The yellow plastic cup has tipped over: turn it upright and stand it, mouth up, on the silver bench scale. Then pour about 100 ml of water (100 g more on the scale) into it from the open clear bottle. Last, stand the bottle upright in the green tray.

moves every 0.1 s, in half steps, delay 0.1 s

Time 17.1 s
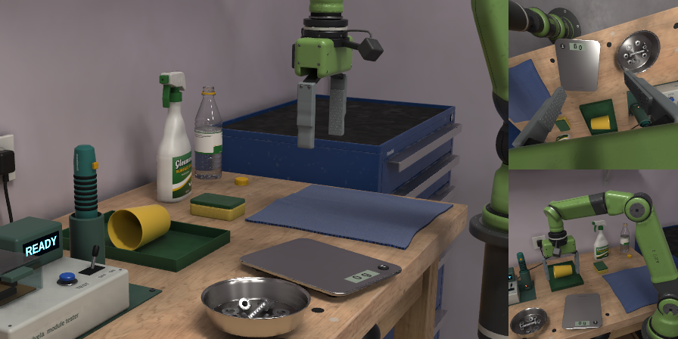C513 R525562560500600500456500410104

hold
R491502504500504500500
R478508513500512502500
R460516525501526504500
R440520535499538506500
R423526543499546506500
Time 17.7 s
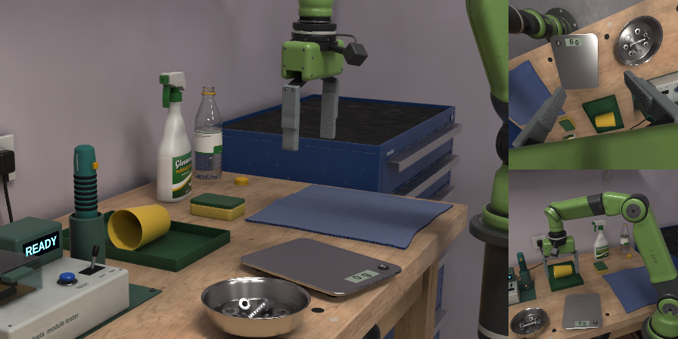C513 R516565566497600500438498421104

R416530548500552508500
R413532553500554510500
R412532556500554510500
R412534556498554511500
R414536555499554513500
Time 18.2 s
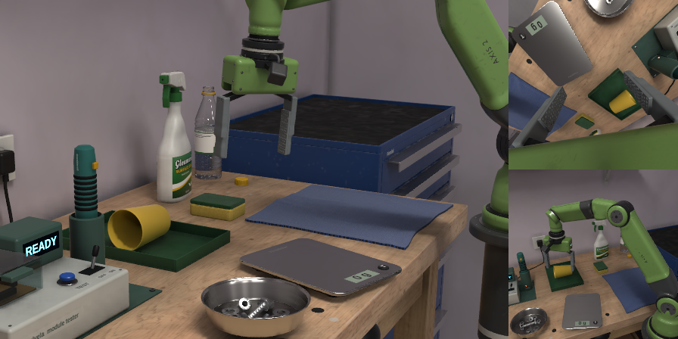C513 R495573578491600502411493455104

R414536557499556513500
R414536557499554513500
R416536559497554513500
R418538558497554515500
R418540558497554517500
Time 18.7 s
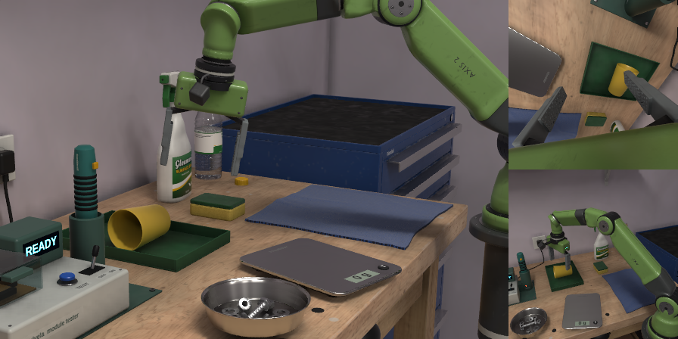C513 R474582593482598506402482502104

R420544558497554517500
R424546557495550517500
R431550551495544517500
R447550540499532513500
R466546522500516508500
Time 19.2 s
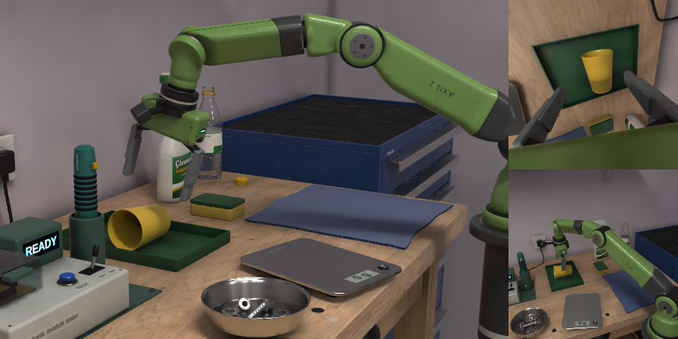C513 R456594606473596513414471541104

R482532510
hold
R498502500500500500500
hold
hold
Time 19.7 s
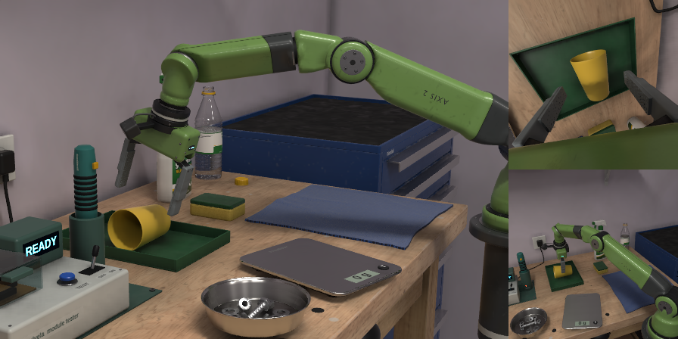C513 R454599608472595513415469544104

R494514499
R488532501
R485552505
R483558508500502500480
R485552507
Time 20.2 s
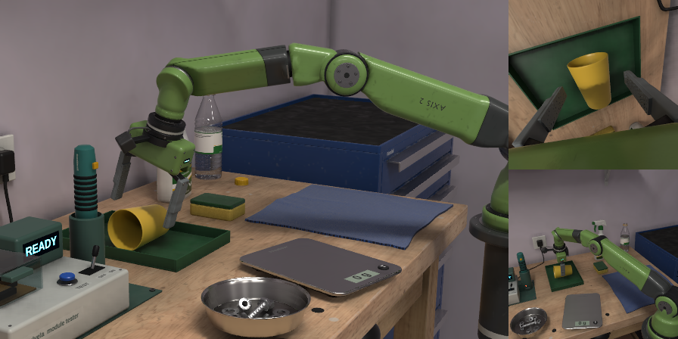C513 R451607609473595513415470544104

R489536504
R493518504
hold
R500500500
R500500498500500500460
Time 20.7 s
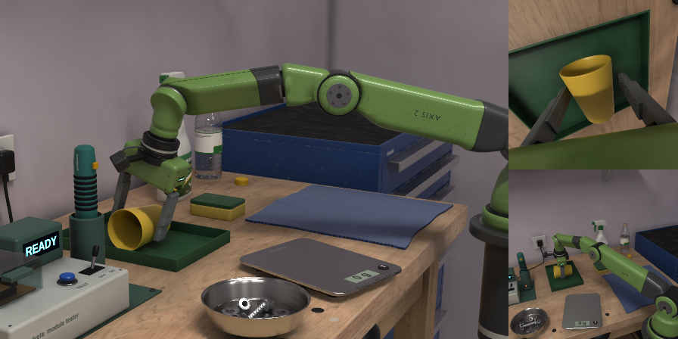C513 R449612609472595513416469544084

R500500498500500500460
R500500500500500500460
R500500500500500500490
R500498500500500500490
R504488499500500500490
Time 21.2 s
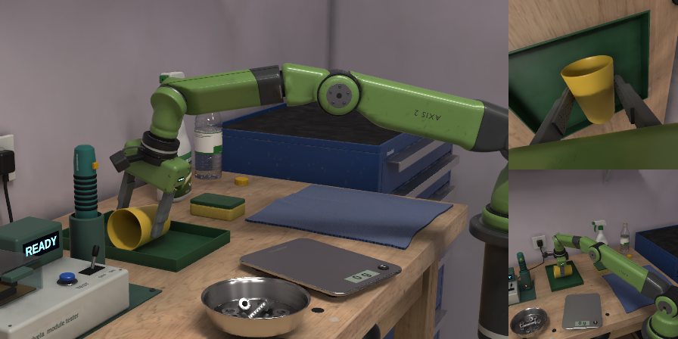C513 R449612609472595513416469544067

R506472501
R510456500
R512448499
R512452499
R508464500
